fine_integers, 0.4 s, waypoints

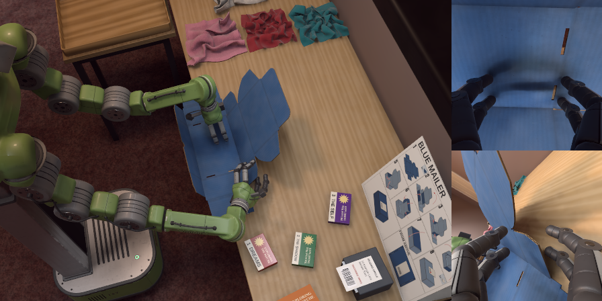R 691 -162 817, 53 81 -26, 42 -52 -75, 56, tips 19 -35 147, 18 36 146, -18 36 146, -18 -36 146. L 613 74 779, 10 -1 -99, 0 100 -1, 100, tips 18 58 146, 18 -58 147, -18 -58 147, -18 58 147. Base. Camera 529 -974 2398, 5 50 -86, 97 -25 -9
69108,-16217,81673,-19229,-1038,-8776,5552,1877,-3540,14680,1842,3613,14642,-1842,3619,14619,-1842,-3566,14638,61298,7414,77881,-20,30386,-155,9977,1836,5798,14626,1842,-5778,14685,-1842,-5762,14682,-1842,5809,14663,0,0,0

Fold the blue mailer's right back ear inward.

65752,-15868,83633,-18421,1228,-8365,5579,1876,-3559,14683,1842,3701,14628,-1842,3642,14624,-1842,-3553,14651,61211,7447,77380,-7,30392,-38,10136,1847,5722,14645,1842,-5881,14730,-1842,-5768,14675,-1842,5819,14655,-7,-8,-1
